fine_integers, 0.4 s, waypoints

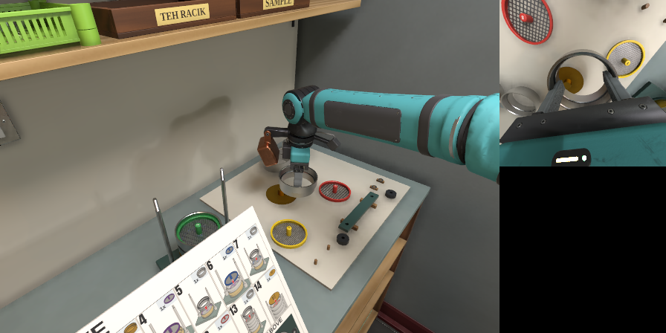R 743 -40 916, 1 0 -100, -75 66 -1, 72. Base. Camera 252 413 1407, 71 -43 -56, -54 -84 -3
74260,-4019,91619,-12951,28528,-114,7238,0,0,0

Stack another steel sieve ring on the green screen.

66770,6213,95816,-16049,26986,45,8392,-3,-4,1
